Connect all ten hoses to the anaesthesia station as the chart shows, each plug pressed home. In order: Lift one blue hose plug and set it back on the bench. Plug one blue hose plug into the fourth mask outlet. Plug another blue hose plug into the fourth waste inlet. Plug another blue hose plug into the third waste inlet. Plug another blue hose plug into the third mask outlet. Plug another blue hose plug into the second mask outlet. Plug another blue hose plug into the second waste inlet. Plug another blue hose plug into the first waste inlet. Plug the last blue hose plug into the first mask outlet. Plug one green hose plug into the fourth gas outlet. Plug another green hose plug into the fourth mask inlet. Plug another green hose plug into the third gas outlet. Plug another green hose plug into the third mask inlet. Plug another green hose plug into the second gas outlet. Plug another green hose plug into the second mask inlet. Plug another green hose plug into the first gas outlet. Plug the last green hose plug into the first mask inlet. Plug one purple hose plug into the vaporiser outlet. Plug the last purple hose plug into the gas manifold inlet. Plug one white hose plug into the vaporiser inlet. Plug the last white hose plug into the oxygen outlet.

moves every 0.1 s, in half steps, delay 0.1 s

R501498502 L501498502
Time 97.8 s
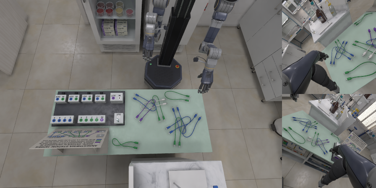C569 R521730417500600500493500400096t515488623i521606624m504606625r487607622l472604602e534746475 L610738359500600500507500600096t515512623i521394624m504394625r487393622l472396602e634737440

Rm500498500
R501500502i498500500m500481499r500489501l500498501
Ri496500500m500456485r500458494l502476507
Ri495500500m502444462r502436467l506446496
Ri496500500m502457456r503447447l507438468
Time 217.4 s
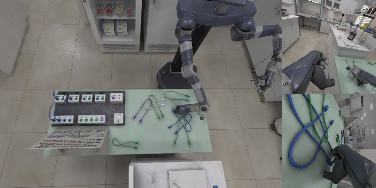C569 R589808334473583550412500452011t518528606i518565608m506543574r490540566l479539560e590727381 L694723349426564479473500596017t517475607i517431608m506456574r490460566l478461559e761701454

hold
hold
R496498501t500504501i501495500
Rt500505500
R494500501i501495500
R494500501i500495500e497508503
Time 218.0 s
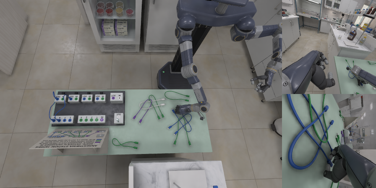C569 R588808333473583549412500452006t518532607i518561608m506543574r490540566l479539560e590727381 L694723349426564479473500596017t517475607i517431608m506456574r490460566l478461559e761701454

Rt500502500i500495500e497508503
Rt500500499i500497498
Rt501507496i502492495m500500497r500500497l500500498
R499498504t502514492i503487491l501500497
R498492502t501511495i502490494m500500497r500500497
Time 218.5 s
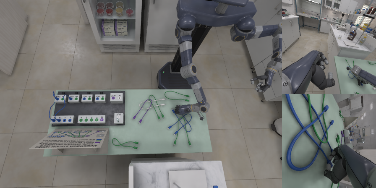C569 R588808333473583549412500452003t518533606i519558607m506543573r490540565l479539559e589728381 L694723349426564479473500596017t517475607i517431608m506456574r490460566l478461559e761701454

R498484502t500505498i501494497m500500497r500500497l501501497
R498474502t500504498m500500497r500500497
R497470503m500500497l500500498
R496480501m500500497r500500497l500500498
R498492502
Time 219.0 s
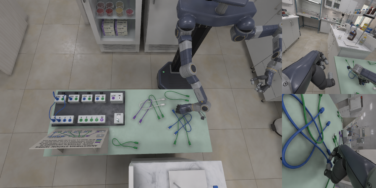C569 R588802333473583549412500452002t518534606i519558608m507543568r490540561l479540555e587724380 L694723349426564479473500596017t517475607i517431608m506456574r490460566l478461559e761701454

Rm500500497r500501497l500501498
hold
hold
Rt500504497i501494496m500501498r500501499l500501498
Re497512503
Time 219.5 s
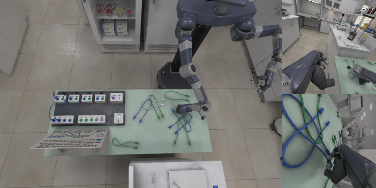C569 R588802333473583549412500452002t518534606i519558608m507543565r490541557l479540553e587724380 L694723349426564479473500596017t517475607i517431608m506456574r490460566l478461559e761701454

hold
R497484503m500501499r499501499e486500501 L488506501
R497458503498498498500 L471516496500498500500
R492434500493492495500 L455528491500496500500
R483418496488482490500 L443536490500494500500
